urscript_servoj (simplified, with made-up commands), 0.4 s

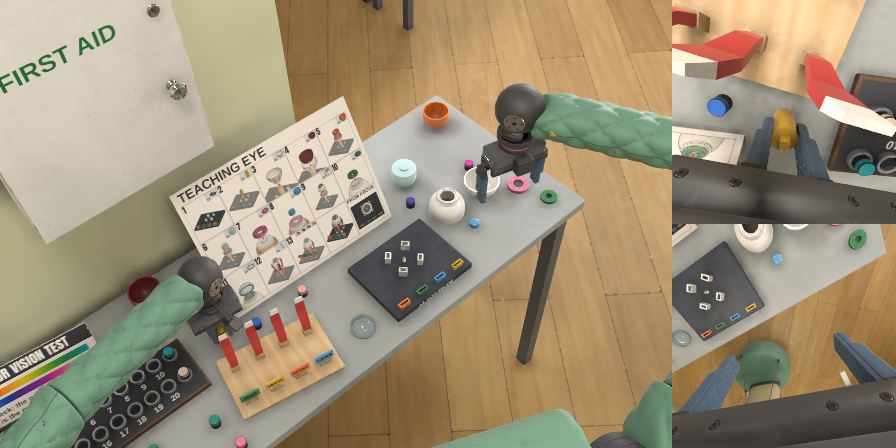R joints 140 60 -124 112 -65 92 -135, 661 -366 275, 0 0 -100, 0 -100 0, 110. L joints 107 53 -109 111 97 -81 66, 733 263 41, 0 0 -100, -17 98 0, 25. Torso joints 487. Base. Camera -156 241 1418, 60 -18 -78, -38 -92 -8
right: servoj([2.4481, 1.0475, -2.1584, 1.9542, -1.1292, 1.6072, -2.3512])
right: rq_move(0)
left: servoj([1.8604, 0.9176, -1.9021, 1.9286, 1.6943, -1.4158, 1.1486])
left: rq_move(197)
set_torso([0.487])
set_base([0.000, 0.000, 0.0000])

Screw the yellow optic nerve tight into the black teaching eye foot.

left: servoj([1.9066, 0.8809, -1.8834, 1.9234, 1.7461, -1.4500, 1.1747])
left: rq_move(211)
